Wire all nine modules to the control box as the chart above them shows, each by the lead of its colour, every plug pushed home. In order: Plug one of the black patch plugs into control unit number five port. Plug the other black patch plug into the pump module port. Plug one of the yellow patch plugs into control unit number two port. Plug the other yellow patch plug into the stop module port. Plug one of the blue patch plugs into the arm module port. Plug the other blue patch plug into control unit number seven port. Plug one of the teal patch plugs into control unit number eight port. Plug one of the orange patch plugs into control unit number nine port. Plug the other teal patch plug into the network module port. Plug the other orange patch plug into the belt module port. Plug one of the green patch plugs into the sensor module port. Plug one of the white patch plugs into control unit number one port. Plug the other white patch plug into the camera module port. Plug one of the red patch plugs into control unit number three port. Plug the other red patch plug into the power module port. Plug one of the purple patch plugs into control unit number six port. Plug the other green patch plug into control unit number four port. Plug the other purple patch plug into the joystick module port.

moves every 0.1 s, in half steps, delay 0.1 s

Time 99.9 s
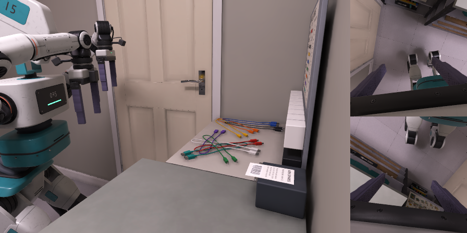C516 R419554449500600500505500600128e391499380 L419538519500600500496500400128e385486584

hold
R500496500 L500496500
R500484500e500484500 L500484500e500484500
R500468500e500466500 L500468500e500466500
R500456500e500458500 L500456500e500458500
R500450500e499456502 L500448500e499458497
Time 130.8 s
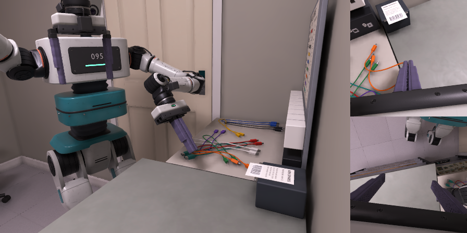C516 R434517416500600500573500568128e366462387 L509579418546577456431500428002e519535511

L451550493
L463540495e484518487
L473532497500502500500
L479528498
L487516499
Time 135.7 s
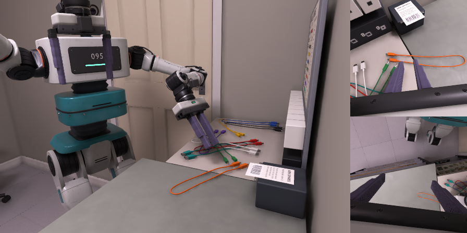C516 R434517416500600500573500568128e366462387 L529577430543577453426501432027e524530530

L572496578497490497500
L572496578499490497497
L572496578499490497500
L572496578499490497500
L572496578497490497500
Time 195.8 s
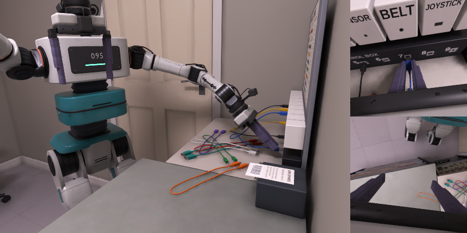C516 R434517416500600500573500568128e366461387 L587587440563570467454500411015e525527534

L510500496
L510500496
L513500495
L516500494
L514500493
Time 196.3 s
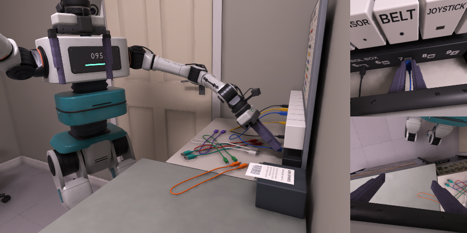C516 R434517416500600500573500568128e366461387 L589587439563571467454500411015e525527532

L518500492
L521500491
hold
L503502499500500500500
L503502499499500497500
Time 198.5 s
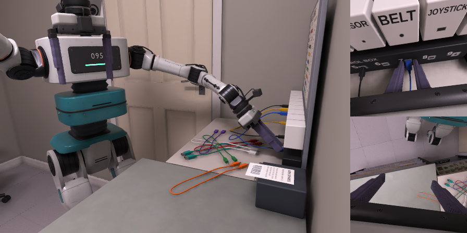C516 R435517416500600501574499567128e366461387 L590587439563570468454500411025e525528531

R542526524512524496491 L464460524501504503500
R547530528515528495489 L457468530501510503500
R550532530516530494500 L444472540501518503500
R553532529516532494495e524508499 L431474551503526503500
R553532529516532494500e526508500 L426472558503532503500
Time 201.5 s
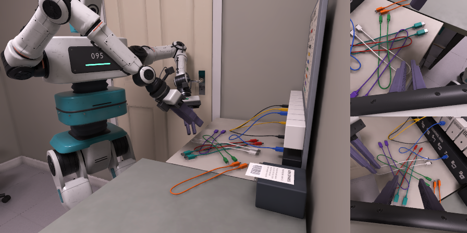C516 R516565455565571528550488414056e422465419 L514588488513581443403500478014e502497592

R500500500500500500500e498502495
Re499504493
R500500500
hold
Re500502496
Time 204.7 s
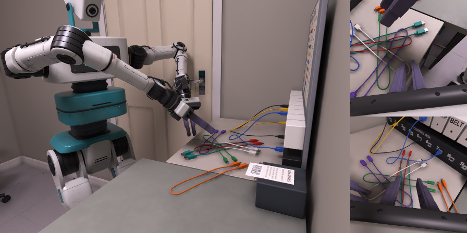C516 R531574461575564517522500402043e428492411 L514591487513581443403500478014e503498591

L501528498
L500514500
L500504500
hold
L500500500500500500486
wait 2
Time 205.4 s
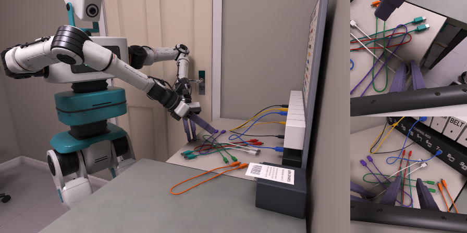C516 R531574461575564517522500402043e428492411 L514596486513581443403500478014e506501589

hold
hold
hold
L502494510
L507488520496500498500
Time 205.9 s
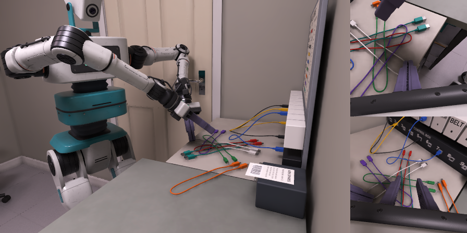C516 R531574461575564517522500402043e428492411 L514596486513581443403500478002e506501589

L508488527494502500500
L509492530494502500500
L511494531492500499500
L509494530492500499500
L509494530493500497500
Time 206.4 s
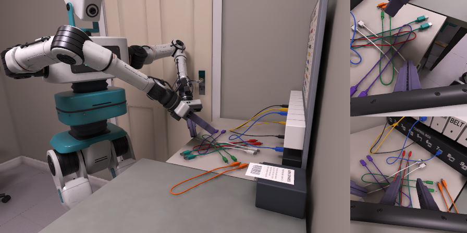C516 R531574461575564517522500402043e428492411 L517593493514577438402500478002e500494593

L510496528494500498500
L506498516
L502500505
hold
hold
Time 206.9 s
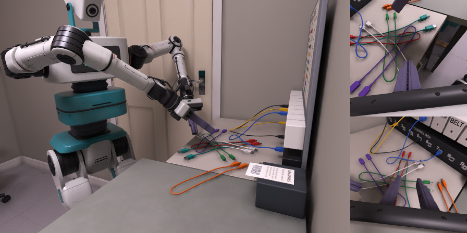C516 R531574461575564517522500402043e428492411 L519592499514575435402500478002e496489595

hold
Re492522484
Re486548470
R500500500e486566470
Re486570477
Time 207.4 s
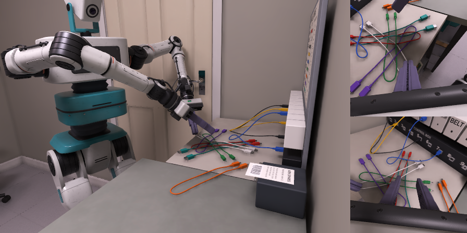C516 R531574461575564517522500402043e426501407 L519592499515575435402500478002e496489595

Re482572480
Re482574486
R501500498e482576492
Re482578501
Re482578508
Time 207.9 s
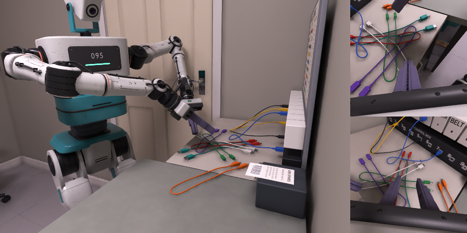C516 R531574461574565517522500402043e422517404 L519592499514575435402500478002e496489595

Re483576515
R507508505500502494500e487566521
R517516516501504487500e491554527
R526526526502508479500e493556536
R534534534504510474500e491566548
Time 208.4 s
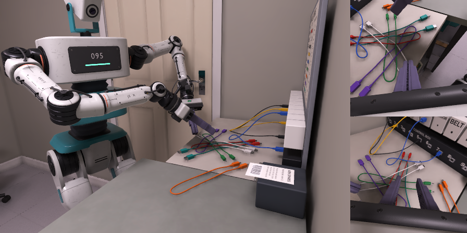C516 R533576462577561516521500402043e419536408 L519592499515575435402500478002e496489595

R534536538505508472500
R533532535505508472500
R524528525506508476500
R515522517504506484500
R508520512501502492500
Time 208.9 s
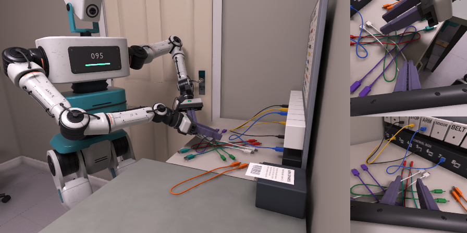C516 R541585471591541511513500401043e416553424 L519592499515575435402500478002e496489595

R505522509
R506524507
R505524504e496514524
R504518502
hold
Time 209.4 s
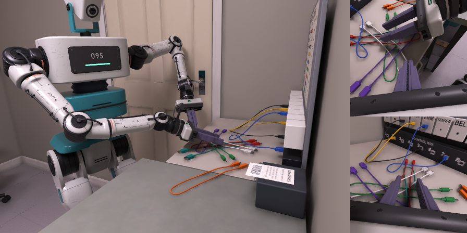C516 R543591473592538511512500401043e415557431 L519592499515575435402500478002e496489595

hold
hold
R500504500
R500508500
R500510500
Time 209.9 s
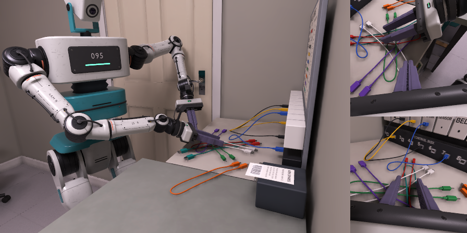C516 R543593473592538511512500401043e415558432 L519592499515575435402500478002e496489595

R500512500
R498512499
R498512499e494508508
hold
hold
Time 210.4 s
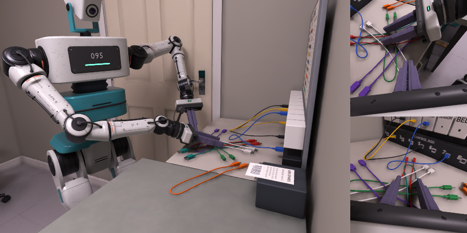C516 R543594473592536511512500401043e414559433 L519592499515575435402500478002e496489595

hold
R498514499 L510490513506496502500
L519480523511492505500
R498516499 L522476526513492505500
L523476527513492505500
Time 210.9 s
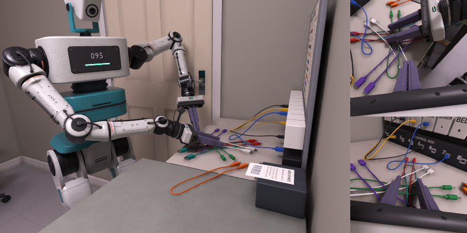C516 R543594473593536511512500401043e413560434 L521589502515578440403500475002e497483593

L523476527515490506500
L522474526515492506500
L521474528513492505500
L523476527513492505500e509406385
L523476527515492506500e506414366
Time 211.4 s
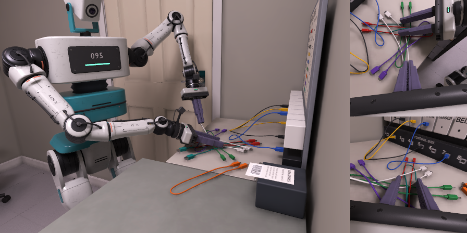C516 R543594473593536511512500401043e413560434 L527582509516586452406499466002e499460576

L520476526515492506500
L518478525513492505500e488456419
L517480522511494505500e481476473
L517480522511494505500e478486506
R499518497 L519480523511494505500e479490515
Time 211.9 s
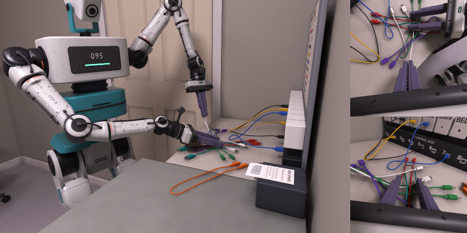C516 R543594473593536511512500401043e413560434 L532575515514592464408499460002e498444551

L519482523509494504500e482492516
L517482522511492505500e484494517
L518480525514492504500e482494516
L517482522512494503500e487494510
L510492513506496502500e493496501
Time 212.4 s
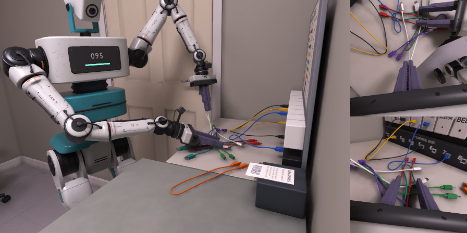C516 R543594473593536511512500401043e413560434 L537570521513596474411500455002e493442557

Le497498497
hold
hold
hold
hold
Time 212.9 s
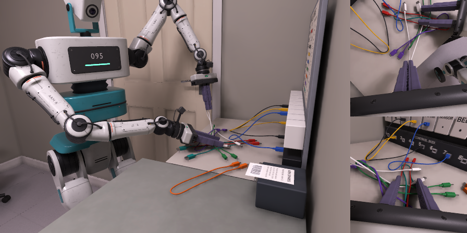C516 R543594474593536512512501401043e414560434 L538569522513596475411500454001e492442557

hold
hold
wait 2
L483506499496508498500
L467512495491516496500
L456516490486518496500
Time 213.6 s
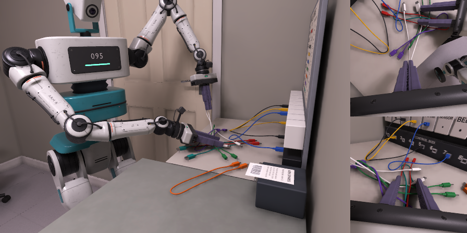C516 R543594474593536512512501401043e414560434 L537570521513596474410500456002e492443559

L453518487484520496500
L454518485484522496500
L454518485486522496500
L456518486486520496500
L454518485486520498500
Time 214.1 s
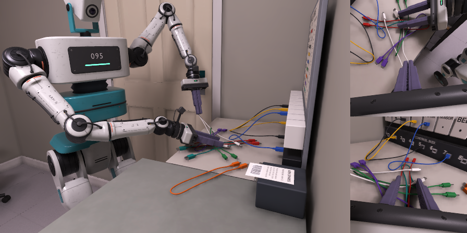C516 R543594474593536512512500401043e414560434 L524574518510590458403499474002e489450575

L454516485486522498500
L457516484486522496500
L459516483486520498500
L462514482487520501500
L466514483488520502500
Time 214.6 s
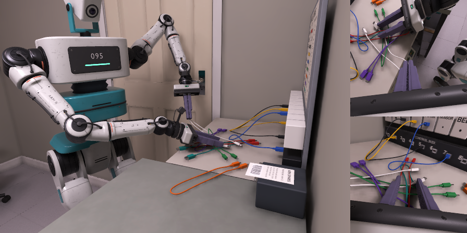C516 R543594474593536512512500401043e414560434 L512579514503583444400500494002e486462589

L466514482490518502500
L466514482490518502500
L466514482488518502500e502542522
L467512480488518502500
L467512480488518502500
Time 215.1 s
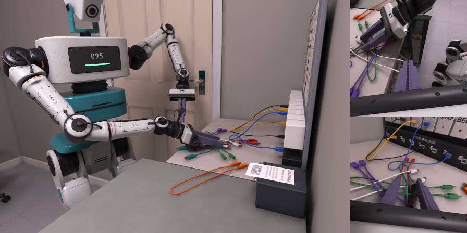C516 R543594474593536512512501401043e414560434 L502582509491576436401499512002e487473596

L468514482488520502500
L468512482488520502500
L468512482490516502500
L471510486492514503500
L483506493
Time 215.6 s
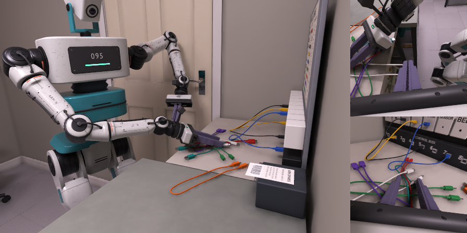C516 R543594474593536512512501401043e414560434 L493586504479569430404500529002e490483598

L494502498499504502500
L497500501
hold
hold
hold
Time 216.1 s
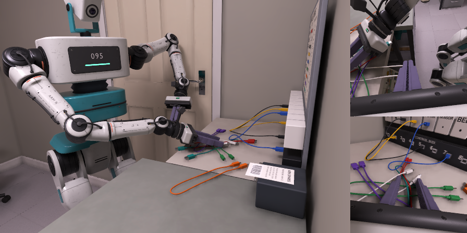C516 R543594474593536512512501401043e413560434 L491586503475567430406500533002e491485597

hold
hold
hold
hold
L508508497500500500510
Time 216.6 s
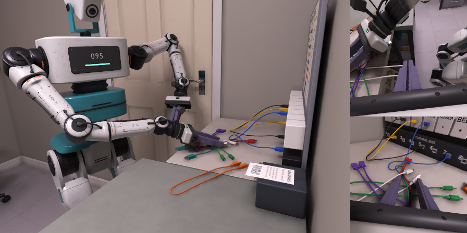C516 R543594474593536512512501401043e413560434 L491586503475567430406500533002e491485597

L516514492500500500528
L518512494
R499514493 L510506498
R496498490497502507500 L506502500
R492480488497502512500 L507494505502498501500
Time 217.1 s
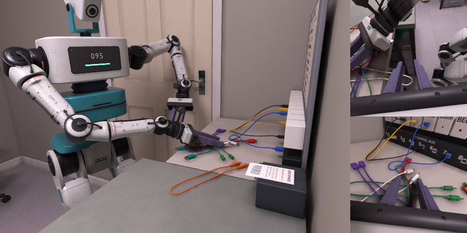C516 R543594474593536512512501401043e414560434 L493588502475567430406500534030e494488596

R486466486498500510500 L511474515504494500500
R476464486496498509500 L515456526508490497500
R455470473496494509500 L523450533512486496500
R439474464498488510500 L531452535516482498500e450434501
R428476455500486511500 L536462533520478500500
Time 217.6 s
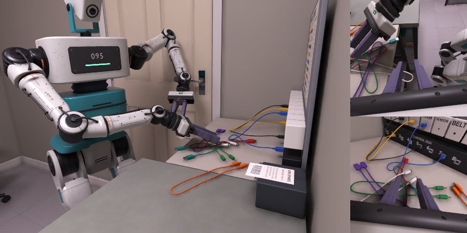C516 R537586469589544511513499401043e413554421 L497580507481572433404500527030e486477598

R422472452498486510500e454464407 L535474530520476500500
R421472452497486512500e450458412 L537482531520474498500
R423472451497486512500 L537480531522474498500
R423472451498486510500 L537480531522474498500
R426474454500486511500 L535480530520476500500
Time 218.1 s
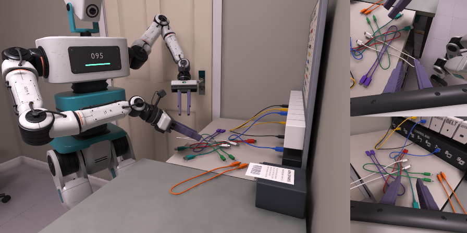C516 R516579456582553521526499403043e400544397 L508572516497584446400498503030e479459591

R439478464499488508500 L529484525515480500500
R457484473500492506500 L523488518512486498500
R478492486500496504500 L511494509507492499500
R495498496499498502500
hold
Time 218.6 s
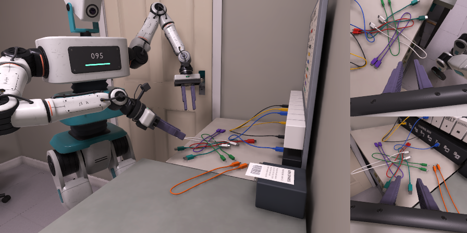C516 R501574447576559528534500406043e389532384 L514568521506591459401500486030e477447580

hold
hold
hold
R508506506501492498496 L498504488500510500500
R519514512503482497488 L495506476503522499500
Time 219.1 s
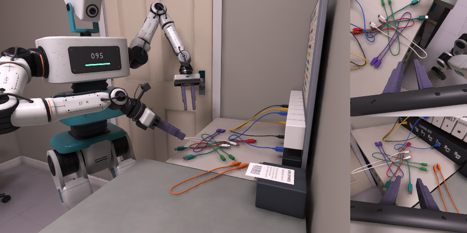C516 R502574448576559528535500406043e390532384 L514569521505591458401500487030e477447580

R528522516504474495500e534448497 L492508466503530499500
R530522526507470494481e556410500 L490508461503532499500
R523516542509472495500e580374516 L492506468503526499500
R514514523506484496500e591350540 L493504480503518499500e514502493
R517508479500494496500e577362554 L495502485501514498500e516504492
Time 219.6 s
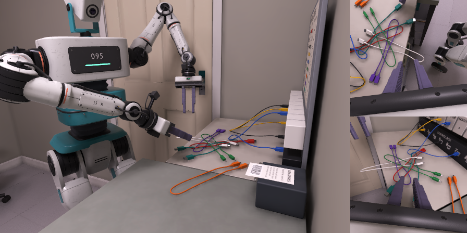C516 R509579455569553550557503418024e408505388 L512571512495592461401501514030e487449575

R519504471498496495500e555416551 L496502483501514498500e520502489
R514508493499490497493e542460544 L497504481502514501500
R518516510501482498500e542492544 L493506475502520501500
R526518515504474495496e545516547 L491506466503528499500
R529528523504472495500e545542547 L491508459503534497500
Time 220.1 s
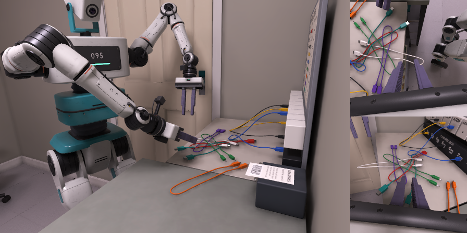C516 R514581453565550557566500425013e418493399 L510572507490593464405501530030e492450572

R531532528504474495500e535560541 L491510459503536497500
R529534529503480497500 L490508461503536499500
R525532528500488500500e519556532 L490508461504536500500
R518520520498494499500e508538516 L490510461503536497500
L489510463503536497500
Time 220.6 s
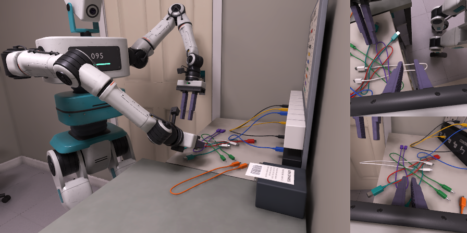C516 R521590460553547570580501439013e428507410 L508574496481594474421501561030e503453562

L488512460503536499500
L488514456503536499500
L487518453502536496500e536524446
R500500500 L485522448502536496500e539536453
L485524448499536497500e537544457
